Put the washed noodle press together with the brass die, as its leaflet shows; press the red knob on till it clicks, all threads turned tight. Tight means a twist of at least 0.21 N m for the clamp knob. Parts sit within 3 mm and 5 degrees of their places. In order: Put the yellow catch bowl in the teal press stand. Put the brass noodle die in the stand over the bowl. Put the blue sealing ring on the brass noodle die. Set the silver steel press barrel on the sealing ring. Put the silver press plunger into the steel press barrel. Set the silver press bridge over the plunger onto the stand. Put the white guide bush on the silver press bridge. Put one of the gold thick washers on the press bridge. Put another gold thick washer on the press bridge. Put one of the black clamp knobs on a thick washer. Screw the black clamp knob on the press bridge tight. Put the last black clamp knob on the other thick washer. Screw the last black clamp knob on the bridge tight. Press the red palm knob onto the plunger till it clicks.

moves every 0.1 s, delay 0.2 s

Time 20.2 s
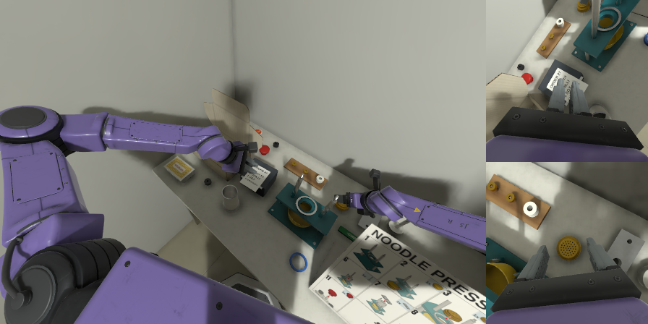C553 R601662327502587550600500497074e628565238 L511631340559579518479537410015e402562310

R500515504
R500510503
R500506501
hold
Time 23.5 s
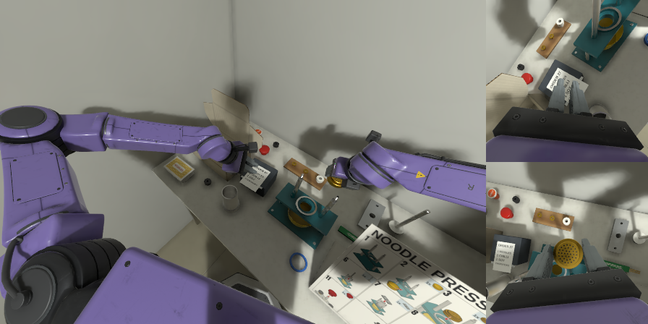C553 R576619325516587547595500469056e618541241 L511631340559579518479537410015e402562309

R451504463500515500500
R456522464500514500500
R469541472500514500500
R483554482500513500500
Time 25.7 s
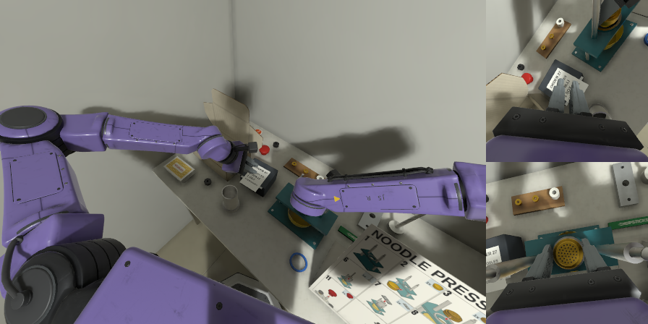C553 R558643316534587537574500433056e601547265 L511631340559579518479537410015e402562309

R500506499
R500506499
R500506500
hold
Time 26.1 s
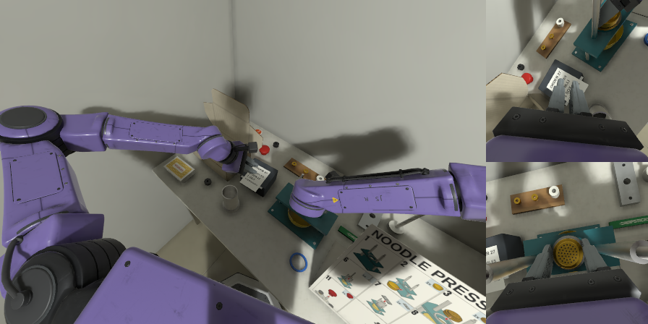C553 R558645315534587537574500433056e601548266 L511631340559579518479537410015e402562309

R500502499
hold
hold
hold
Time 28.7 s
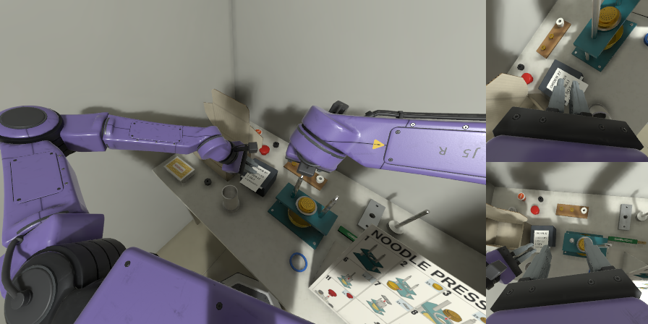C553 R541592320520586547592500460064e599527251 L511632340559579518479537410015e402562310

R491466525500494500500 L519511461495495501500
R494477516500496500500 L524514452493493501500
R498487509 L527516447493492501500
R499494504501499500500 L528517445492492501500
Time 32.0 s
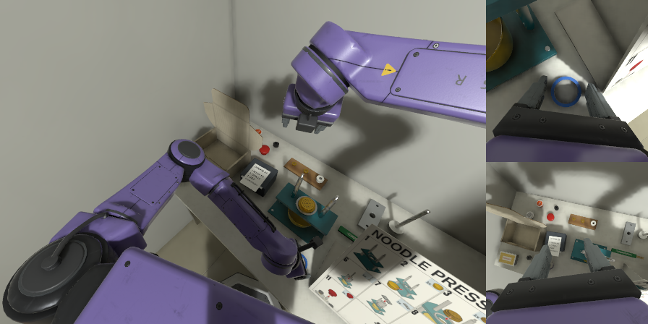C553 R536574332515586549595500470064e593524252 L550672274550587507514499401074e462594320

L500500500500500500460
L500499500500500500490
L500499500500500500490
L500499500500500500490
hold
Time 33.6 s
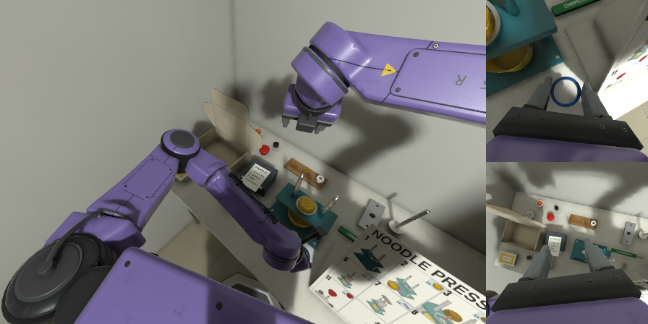C553 R536574332515586549595500470064e593524252 L550658278549586512525499403057e461587322

L496462538501477500500
L497463542501477500500
L499469542500478500500
L502476539500479500500
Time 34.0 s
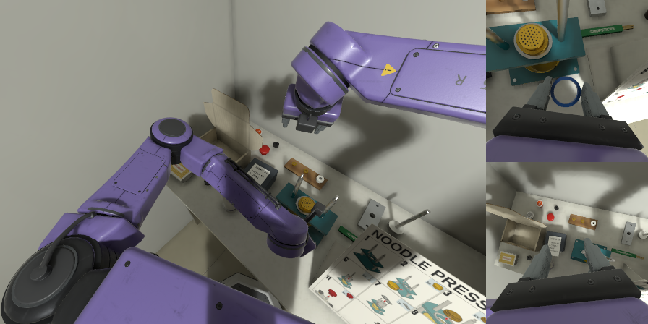C553 R536574332515586549595500470064e593524252 L548647288545587523546500411057e458580323

L505485535500480500500
L509491531500483500500
L512498527500489500500
L514503524
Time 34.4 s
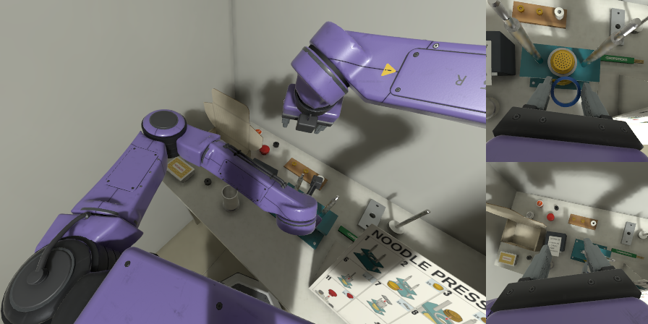C553 R536574332515586549595500470064e594524252 L549638303536587534569499428057e457574324

L515507521
L515509519501500500500
L515510516
L513509514
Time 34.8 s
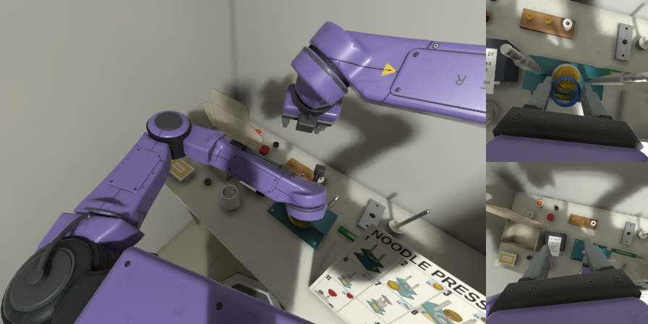C553 R536574332515586549595500470064e593524252 L554639311534587537574499433057e459575323

L509506510
L505503506
hold
hold
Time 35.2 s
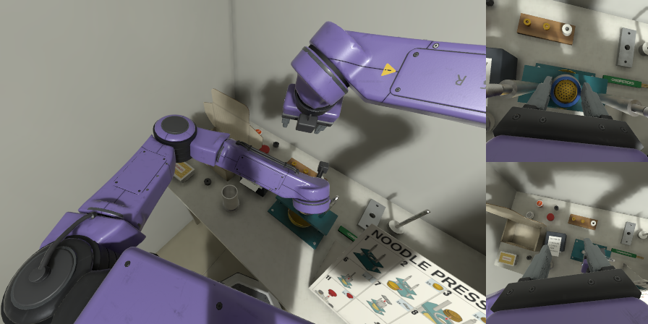C553 R536574332515586549595500470064e593524252 L558641316534587537574500433057e462577323

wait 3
L500501499
L499503499
L499505498
L499506498
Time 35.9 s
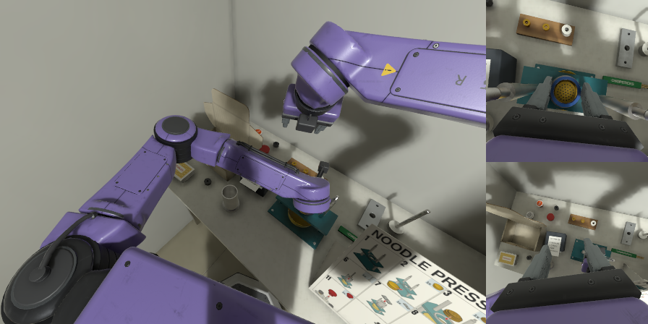C553 R536574332515586549595500470064e593524252 L558642316534586537574500433057e462577323

L499506499
L500505500
L500504500
L500502500
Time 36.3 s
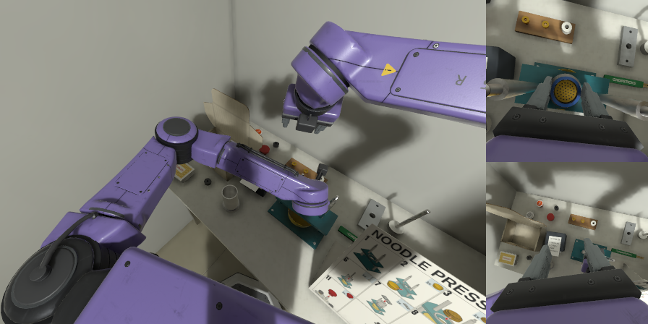C553 R536574332515586549595500470064e593524252 L558644316534587537574500433057e462578323

hold
hold
L500500500500500500510
L500500500500500500507
hold
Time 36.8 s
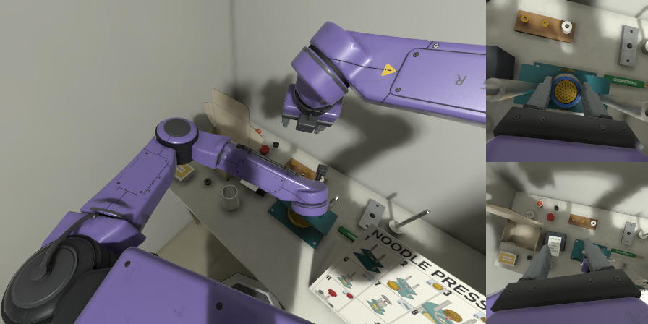C553 R536574332515586549595500470064e593524252 L558645316534586537574500433057e462579323

hold
L499497499
L496490495
L491480491
L486472487
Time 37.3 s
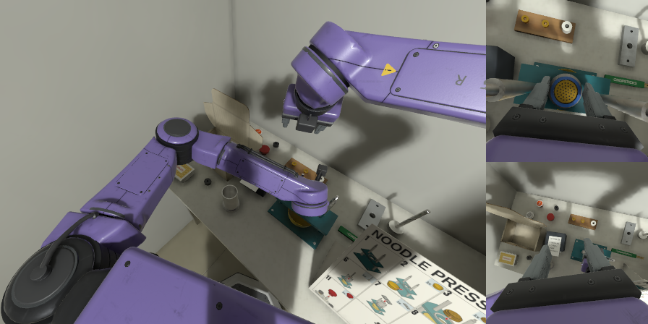C553 R536574332515586549595500470064e593524252 L558645316534586537574500433064e462579322

L478469484
L466474482
L453481483
L443486490
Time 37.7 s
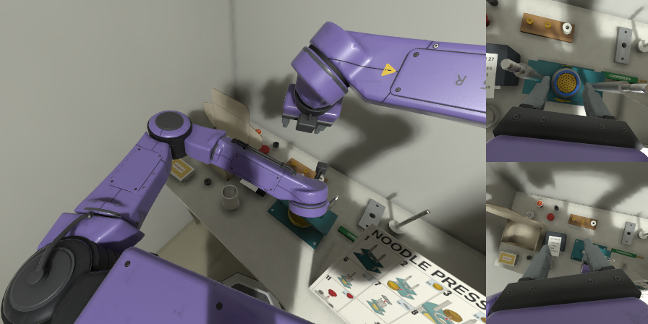C553 R536575332515586549595500470064e593524252 L555638312534586537574500433064e459574323

L438488500
L438489512
L441488521
L444487529
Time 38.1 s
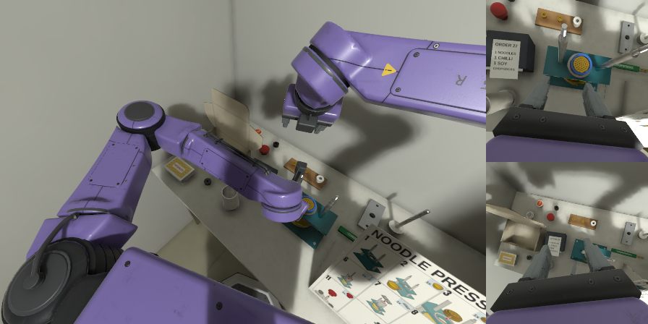C553 R536574332515586549595500470064e593524252 L536630308535586537574499433064e443569325

L446486534e425500475
L448484537e428502469
R498502499500499500500 L450481539e436503465
R491510498500497500500 L452478541
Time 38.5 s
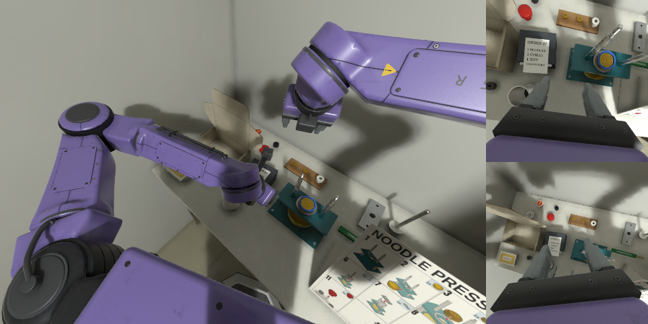C553 R536575332515586549595500470064e593524252 L516626316534586537574499433064e418567319

R483520495500494500500 L454475541
R472534493500490500500 L457473541
R463542491501487500500 L459470541
R458549490501485500500 L460468541
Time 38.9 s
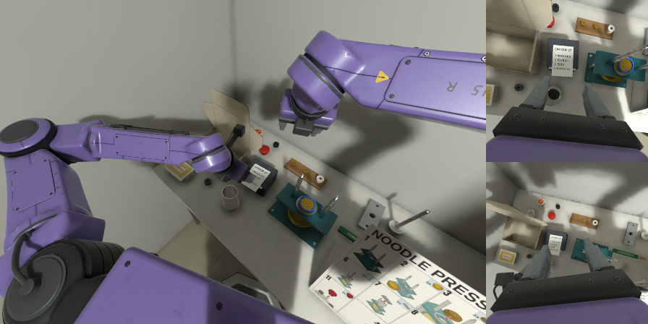C553 R534578331514586550596500473064e593524254 L499619330534586537574500433064e397568307

R456551489501484500500 L461466541
R456552489501484500500 L463465540
R456552489501484500500 L467466538
R456552489501484501500 L474472531
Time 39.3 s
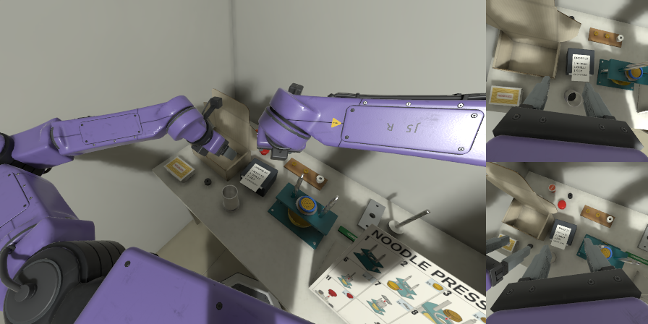C553 R522591329507585552599500487064e590529261 L487609342534586537574500433064e387568297

R457553489501484501500 L481479522
R458554490501485500500 L489488513
R460554492501485500512e470525523 L495493507
R464553494501484500500e474526520
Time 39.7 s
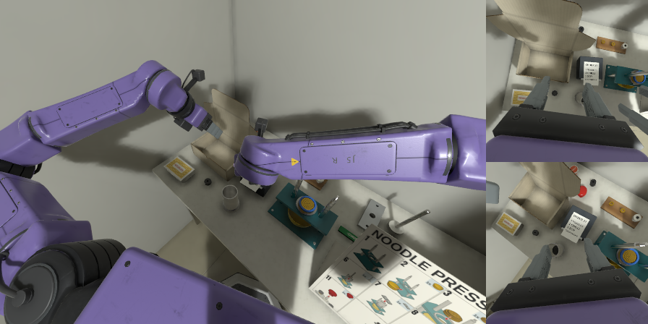C553 R505611324496585553600500508064e582536270 L475597355534586537574499433064e386567294

R471549497501484501500
R482541501
R491530503
R497517504500498500500
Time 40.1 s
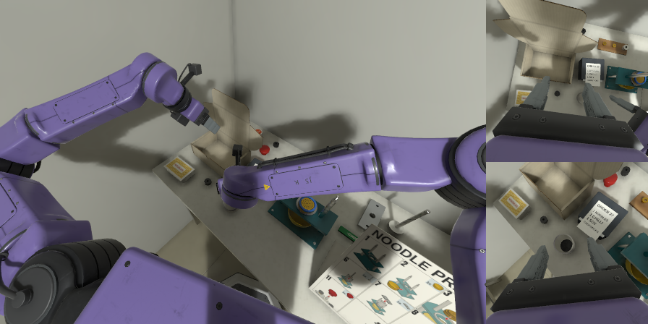C553 R492630322486584552597499526076e573545277 L474596357534586537574500433064e386567294

R499509502
hold
hold
hold
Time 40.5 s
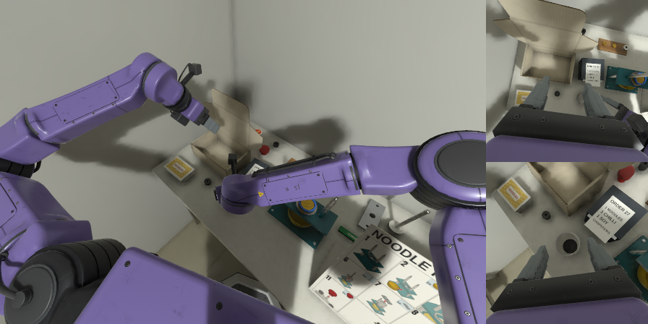C553 R490638323484584552595500531076e570550279 L474596357534586537574500433064e386567294

R500507502 L500500500
R499514505
R498521506
R498522507
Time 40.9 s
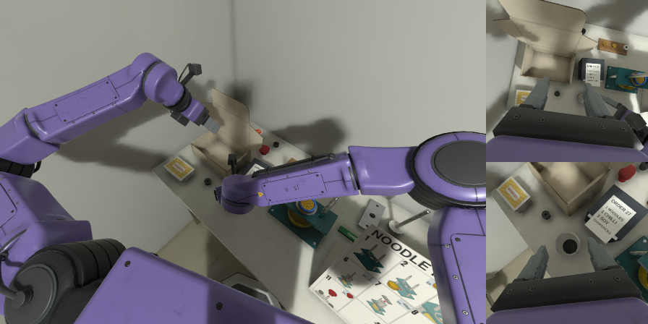C553 R490639323484584552595500531076e570551280 L474596357534586537574500433064e386567294

R498523507
R498522506
R498521505
R499518505
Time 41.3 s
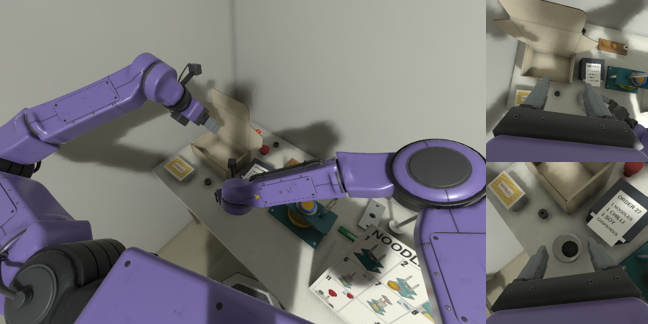C553 R489647326484584551595500531076e568556282 L474596357534586537574500433064e386567294

R499513503
hold
R500502500
hold
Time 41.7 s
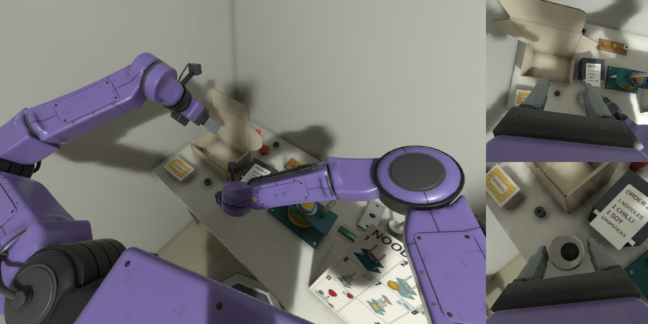C553 R488653327484584551595500531076e566561283 L474596357534586537574500433064e386567294

R500500500501500500460
R500500500500500500460
R500500500500500500460
R500500500500500500490
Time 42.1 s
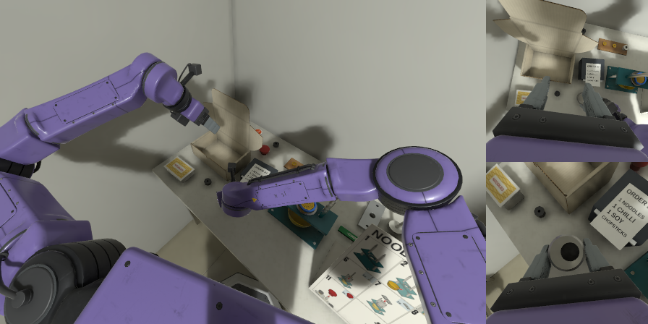C553 R488653327484584552595500531057e566561283 L474596357534586537574500433064e386567294

R500500500500500500490
R500500500500500500490
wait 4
R501490500
R503480499500501500500
R509468496500505500500
R517462490500511500500
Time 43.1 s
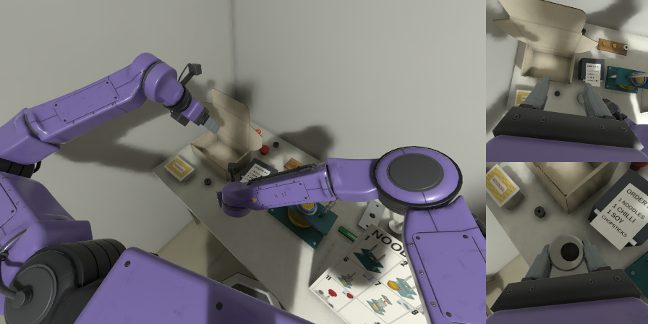C553 R488653327483584552595500531058e566561283 L474596357534586537574500433064e386567294

R526461485501517500500e513467489
R533461482501521500500e514467487
R538465481501523500500e516467485
R540467480500523500500e518469483
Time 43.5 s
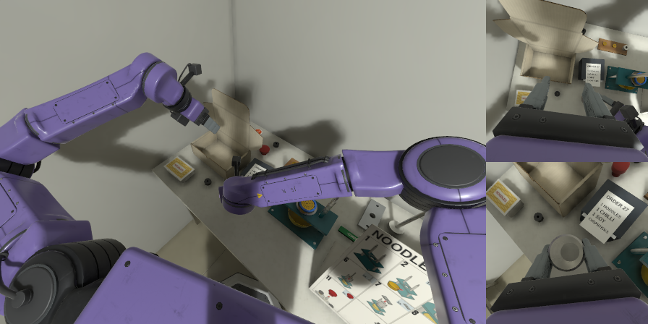C553 R492643325488584553597500523058e570552280 L474596357534586537574500433064e386567294

R542470480500524500500
R544472479500524500500
R547475478500524500500
R550477477500524500500
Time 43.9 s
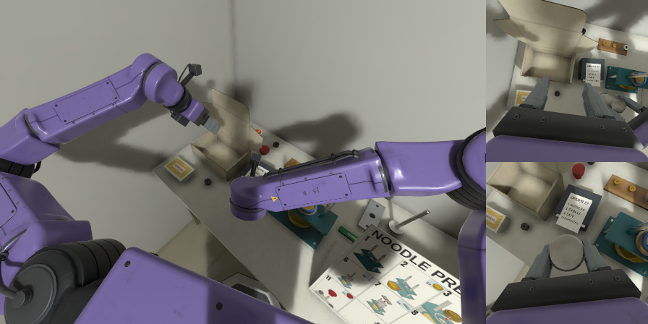C553 R507630318503584554600500494058e576542275 L474596357534586537574500433064e386567294

R555479476500524500500
R557481477500523500500
R555485480500523499500
R550490485500523499500
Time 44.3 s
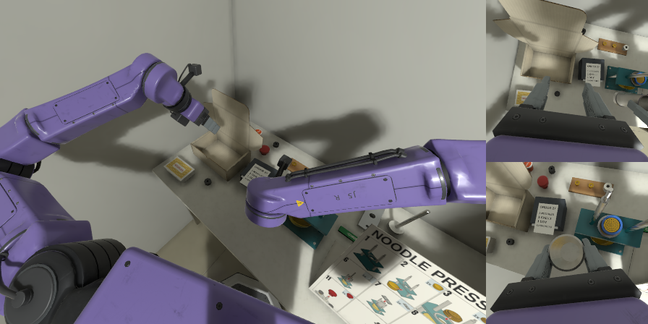C553 R521623311517584552595500470058e585535268 L474596357534586537574500433064e386567294

R543496492500523499500
R538500499500520500500
R531503507500513500500
R527504513501507500500
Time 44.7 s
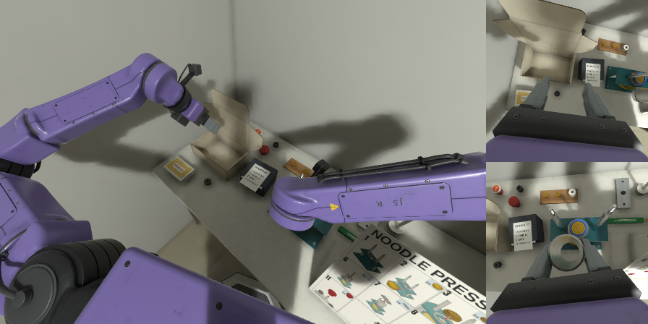C553 R539619305530584545584500445058e594532260 L474596357534586537574500433064e385567294

R523504516
R520504518
R517504518
R514503516
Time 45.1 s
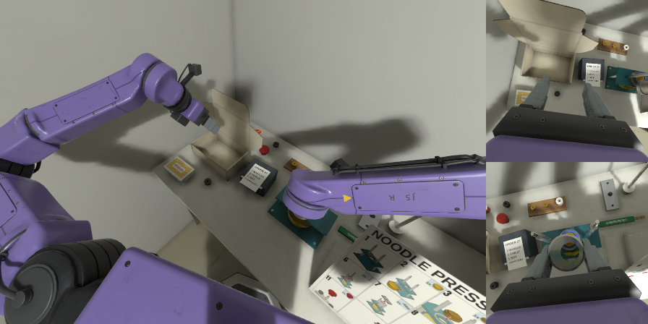C553 R551620308536584540574500433058e599534258 L474596357534586537574500433064e385567294

R510502511
hold
R502499502
hold
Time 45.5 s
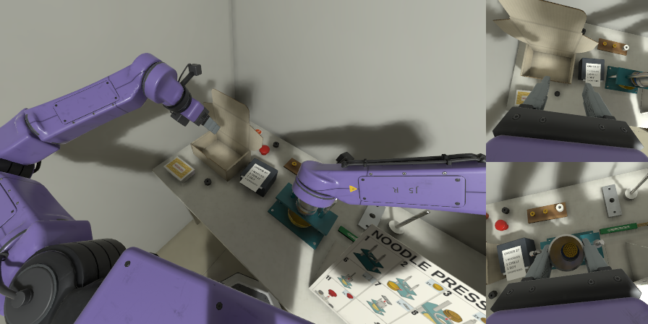C553 R556622314537584540574500433058e602536257 L474596357534586537574500433064e386567294

hold
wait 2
R500500499
R500502499
R500505499e496499502
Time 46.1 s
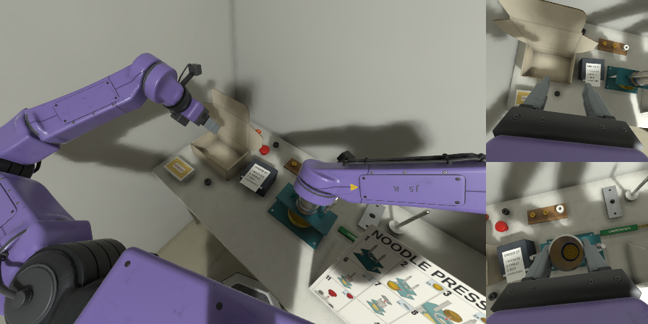C553 R557622315537584540574500433058e602536257 L474596357534586537574500433064e385567294

R500506500499500499500
R500506500
R499505500
R500505499
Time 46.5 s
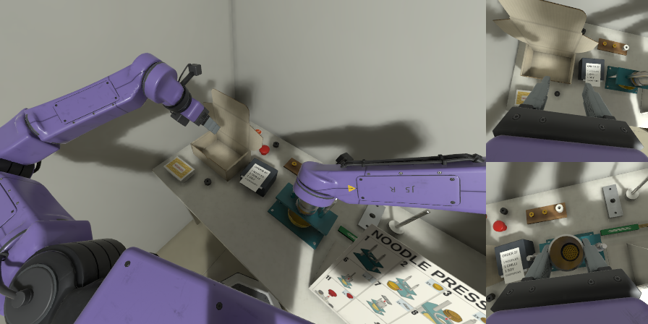C553 R558624315537584540574499433058e601536258 L474596357534587537574500433064e385567294

R500505499
R500504499
hold
hold
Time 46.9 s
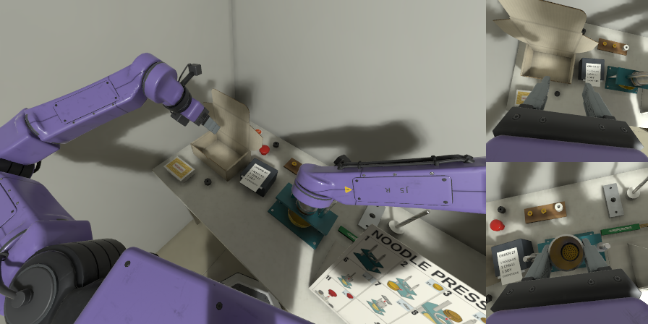C553 R558626315537584540574499433058e601537259 L474596357534586537574500433064e386567294

hold
R500500500500500500510
R500500500500500500506
R500500499
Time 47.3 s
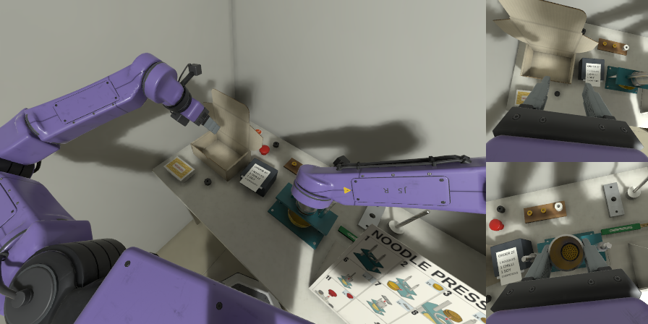C553 R558627315537584540574499433060e601537260 L474596357534586537574500433064e386567294

R497493496
R493483491
R489472486
R489465482
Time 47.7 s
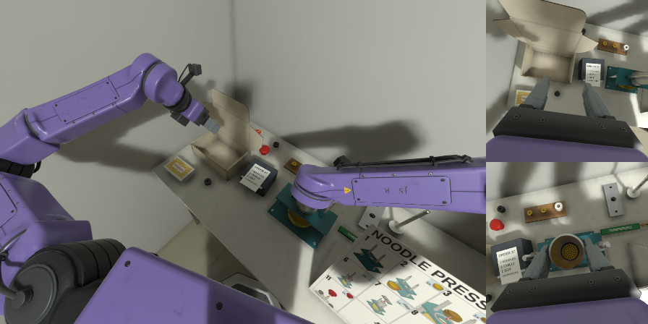C553 R557626314537584540574499433064e600537259 L474596357534587537574500433064e386567294

R502462479
R519463477500500501500
R541471480499500501500
R556480484
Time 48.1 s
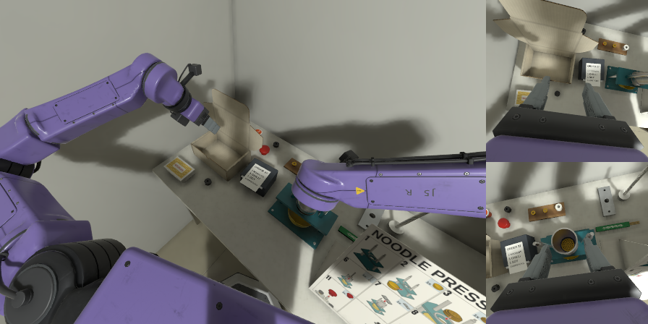C553 R555614308537584540574499433064e601531254 L474596357534586537574500433064e386567294

R565489488499501501500
R568493491
R568497492499501500500
R568500493499500500497
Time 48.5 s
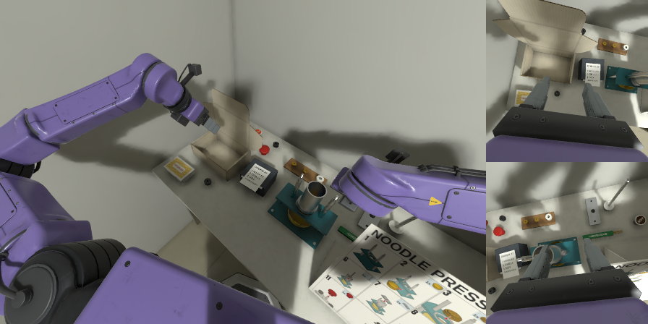C553 R574607303536585540574500433064e615532236 L474596357534586537574500433064e385567294

R568504494499500500500
R568508495499500500491
R568512496e518549459
R567516496499500500492e514553463
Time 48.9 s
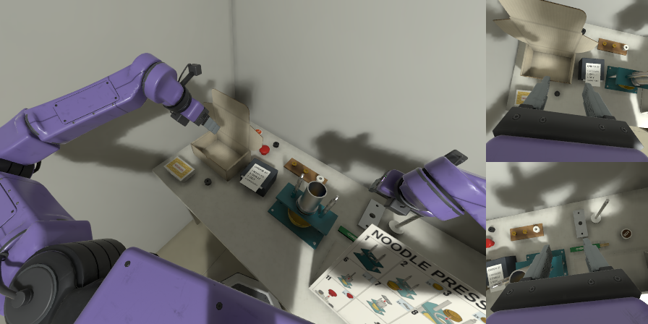C553 R597607301535585539574500433051e626543215 L474596357534586537574500433064e386567294

R567519497e510556469
R566522497499501500493e505549475
R564525498498501500500
R560527499
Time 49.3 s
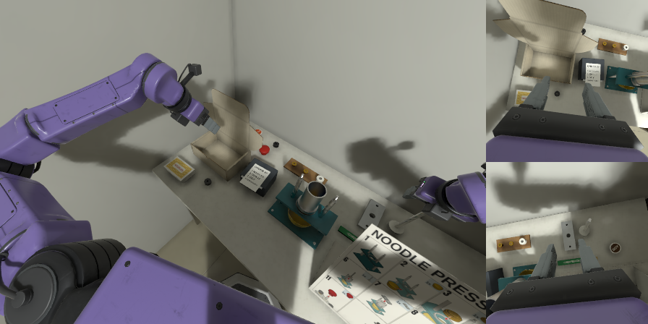C553 R620612300534586539575501434036e632560202 L474596357534586537574500433064e386567294

R546527500
R530525501
R515518501
R507510501
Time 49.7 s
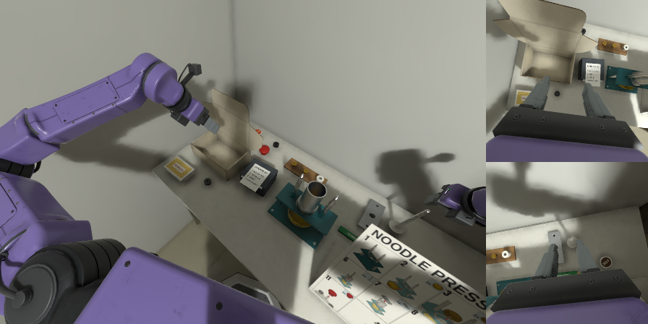C553 R639621300533587537574500433037e632571197 L474596357534586537574500433064e385567294

hold
R501501500
hold
hold
R501507501
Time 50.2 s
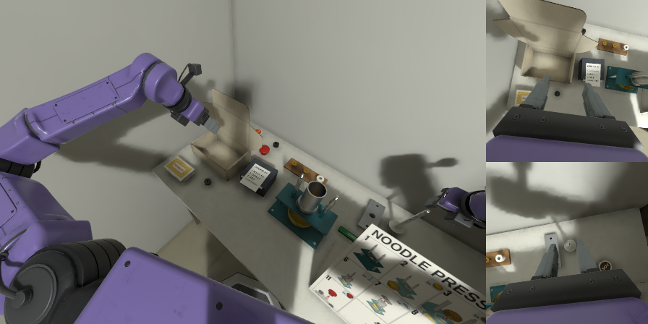C553 R641624300534587537574499433037e632571197 L474596357534586537574500433064e386567294

R502514503
R503521504
R504523505
R505524504
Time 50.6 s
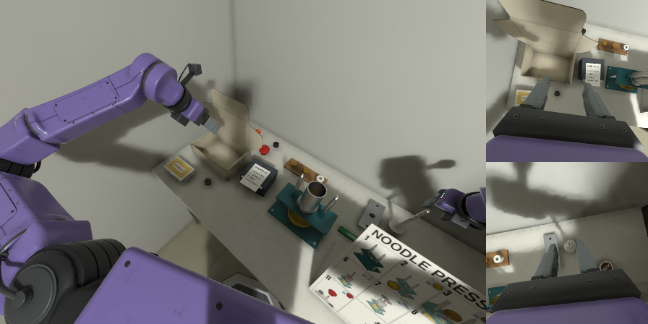C553 R642627301534587537574499433037e632571197 L474596357534586537574500433064e386567294

R504522504
R504520504
R503518503
R502513502
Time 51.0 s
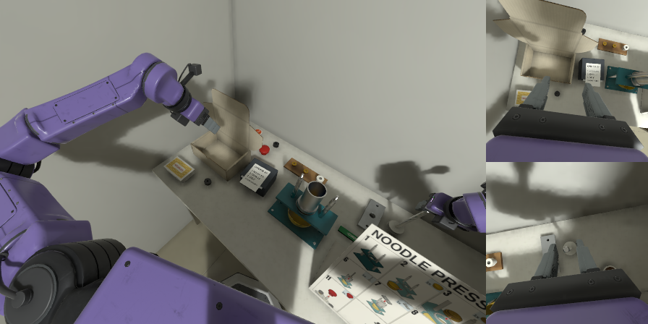C553 R643635302534587537574499433037e632568201 L474596357534586537574500433064e386567294

hold
R501502501
R500500500
hold
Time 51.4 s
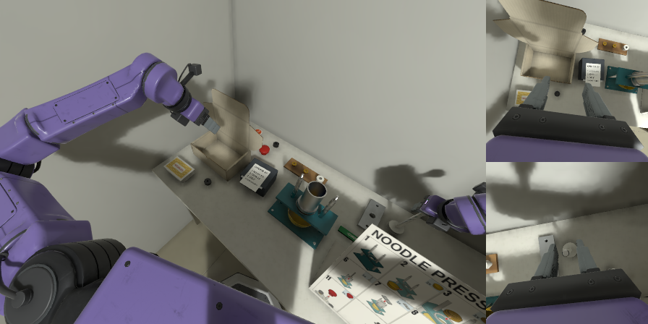C553 R644640303534587537574499433037e633567203 L474596357534586537574500433064e386567294

R500500500500500500463
R500500500
hold
hold
hold
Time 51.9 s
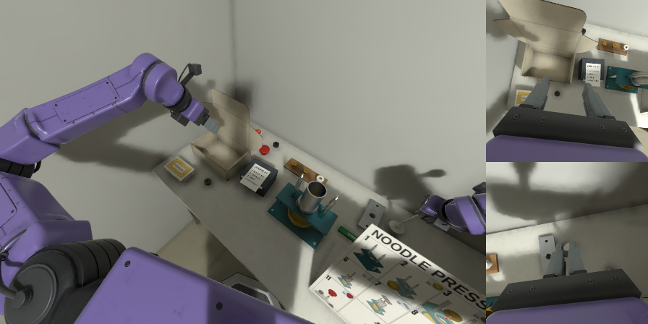C553 R644640303534587537574499433012e633567203 L474596357534586537574500433064e386567294

hold
R499490500
R497480501
R489466503500497500500
R479458505500494500500
R468453508500491500500
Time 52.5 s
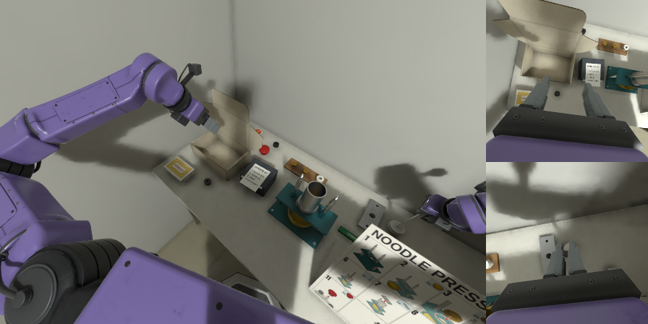C553 R644637303534587537574499433012e632567202 L474596357534587537574500433064e385567294

R460452511501490500500
R455452512500489500500
R453451513500488500500
R453451512500488500500
